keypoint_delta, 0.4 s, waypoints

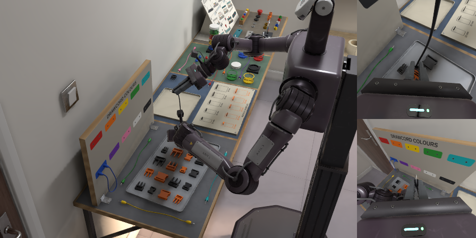R -8 965 1390, -80 56 -22, -24 3 97, 10. L -10 1213 1378, -17 73 66, 98 10 15, 10. Base. Camera 1276, 0 63 78, 100 0 0

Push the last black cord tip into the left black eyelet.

R480530524506518523516520505 L472494476477488506500478520 B500500500
